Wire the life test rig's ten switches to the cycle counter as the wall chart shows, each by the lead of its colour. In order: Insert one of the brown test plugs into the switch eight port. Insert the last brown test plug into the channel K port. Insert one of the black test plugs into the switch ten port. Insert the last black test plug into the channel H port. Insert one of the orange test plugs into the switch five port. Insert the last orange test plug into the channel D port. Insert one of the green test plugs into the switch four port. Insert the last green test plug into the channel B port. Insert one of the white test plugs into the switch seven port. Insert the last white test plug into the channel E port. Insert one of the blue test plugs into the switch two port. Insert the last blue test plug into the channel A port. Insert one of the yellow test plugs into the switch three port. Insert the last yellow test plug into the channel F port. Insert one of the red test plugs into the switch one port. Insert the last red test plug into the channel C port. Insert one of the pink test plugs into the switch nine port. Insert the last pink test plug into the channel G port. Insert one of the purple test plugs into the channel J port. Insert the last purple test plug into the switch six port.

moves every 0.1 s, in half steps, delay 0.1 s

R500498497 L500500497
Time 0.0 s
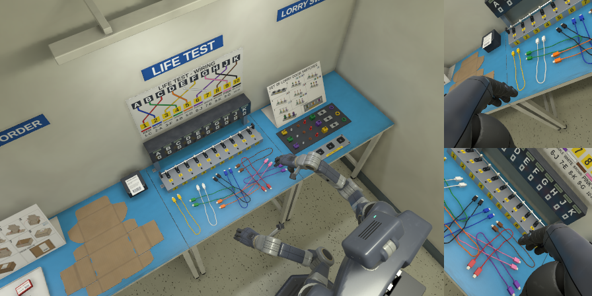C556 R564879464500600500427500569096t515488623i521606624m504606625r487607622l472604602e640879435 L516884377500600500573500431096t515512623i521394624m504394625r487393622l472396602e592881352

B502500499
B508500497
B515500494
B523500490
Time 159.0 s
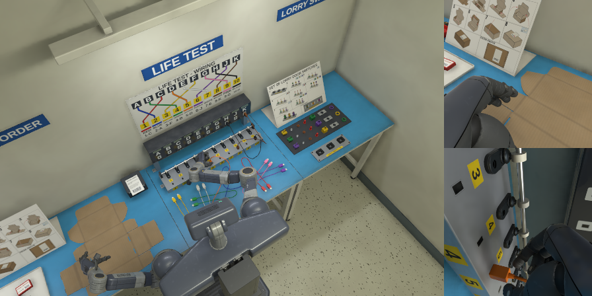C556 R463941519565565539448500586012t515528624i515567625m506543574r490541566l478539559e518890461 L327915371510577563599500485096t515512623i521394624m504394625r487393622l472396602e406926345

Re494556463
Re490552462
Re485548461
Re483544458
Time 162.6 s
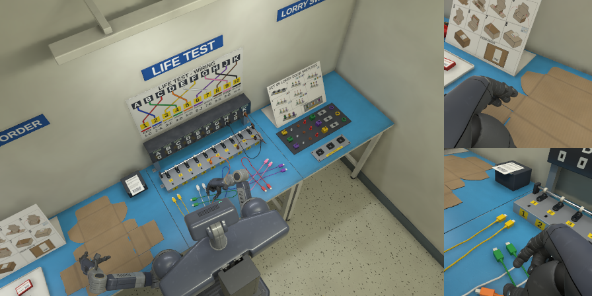C556 R467934455471585455414498552012t515528624i515567625m506543574r490541566l478539559e521930402 L327915371510577563599500485096t515512623i521394624m504394625r487393622l472396602e406926345

R501568484480484506500
R501554496492492503500
R501538499
R501520499500500500500
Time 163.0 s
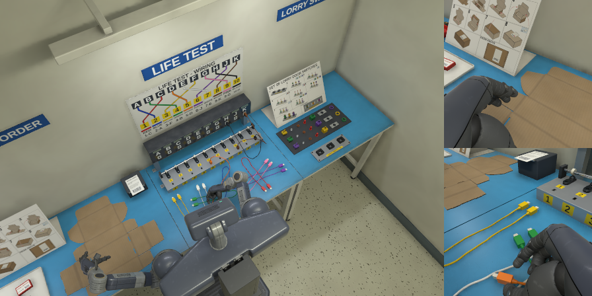C556 R467947452473576442409500542012t515528624i515567625m506543574r490541566l478539559e521930401 L327915371510577563599500485096t515512623i521394624m504394625r487393622l472396602e406926345

hold
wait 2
R503498500
R501500499
R490504490
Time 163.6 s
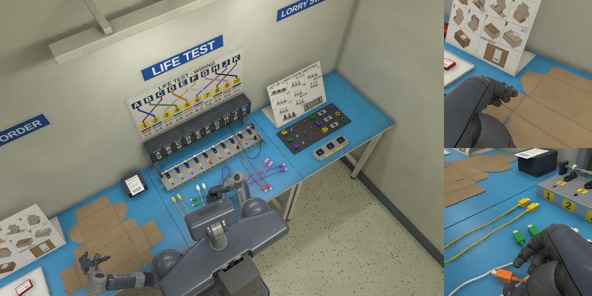C556 R467949452473576441409500542012t515528624i515567625m506543574r490541566l478539559e521930401 L327915371510577563599500485096t515512623i521394624m504394625r487393622l472396602e406926345

R480510483
R480518483
R486524486
R494524492
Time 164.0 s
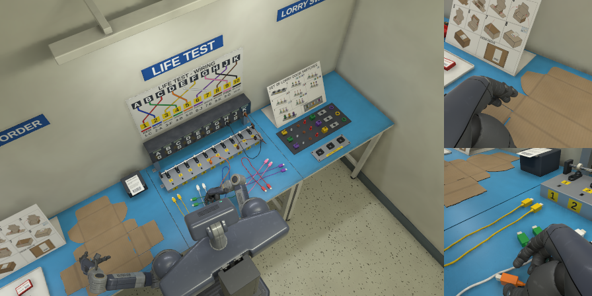C556 R463951449473576441409500542012t515528624i515567625m506543574r490541566l478539559e521930398 L327915371510577563599500485096t515512623i521394624m504394625r487393622l472396602e406926345

R500520497
R501516499
R503510500
R503506500
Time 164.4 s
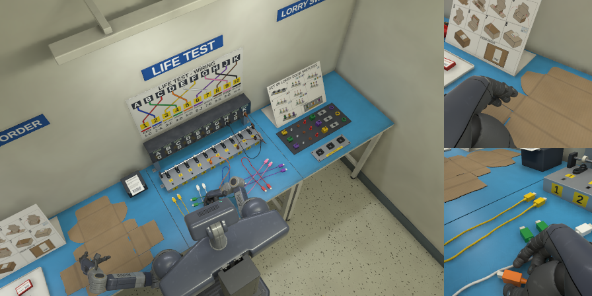C556 R462956448473576441409500542012t515528624i515567625m506543574r490541566l478539559e521930397 L327915371510577563599500485096t515512623i521394624m504394625r487393622l472396602e406926345

hold
hold
Rt500503500i500496500
Rt500504500i500495500
Rt500504500i500495500
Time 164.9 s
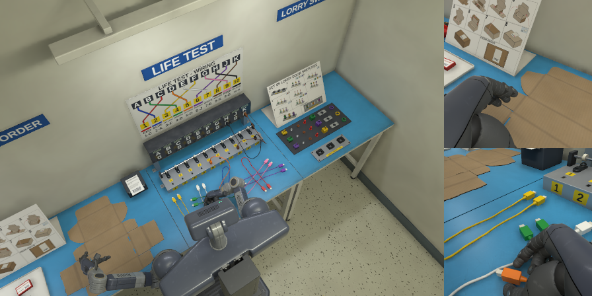C556 R462957448473576442409500542012t515528624i515566626m506543574r490541566l478539559e521930397 L327915371510577563599500485096t515512623i521394624m504394625r487393622l472396602e406926345

R501498499t500504500i501494500
Rt500504500i501495500
Rt500504500i501494500
Rt500502500i500498500
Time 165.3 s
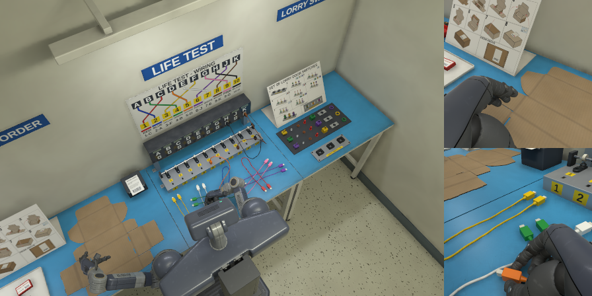C556 R462956448473577442409500542004t515533624i516559626m506543574r490541566l478539559e521930397 L327915371510577563599500485096t515512623i521394624m504394625r487393622l472396602e406926345

Rt500505498i500493497m500500499
Rt501512496i502487495m501500497r500500497l501501498
Rt502517494i503483493
Ri503485494m500500497r500500497l501501497
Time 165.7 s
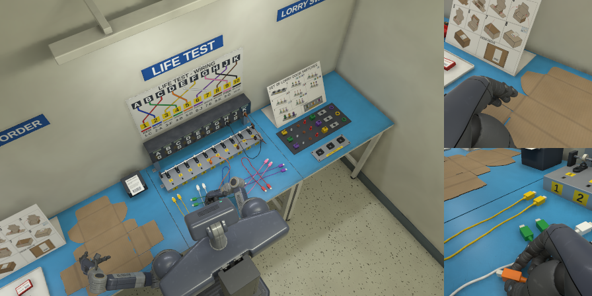C556 R462956448473577442409500542002t515533624i516557625m506543574r490541565l478539559e521930397 L327915371510577563599500485096t515512623i521394624m504394625r487393622l472396602e406926345

Ri502484494m500500497r500500497l501500498
Rm500500497l501500498
Rm500500497r500500497l500500498
hold
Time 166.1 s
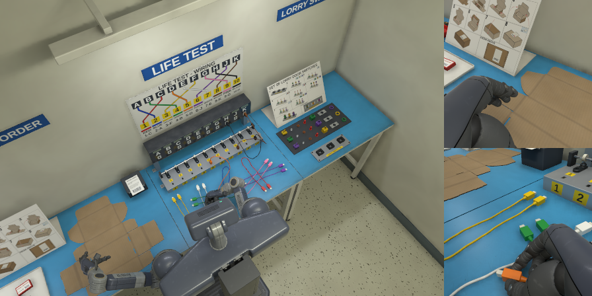C556 R462956448473576442409500542001t515534624i516557625m506543570r490541561l479540556e521930397 L327915371510577563599500485096t515512623i521394624m504394625r487393622l472396602e406926345

R501498499t502517494m500500497r500501497l500500498
R501486499
R503468500m500500497r500501497l500501498
R503448500
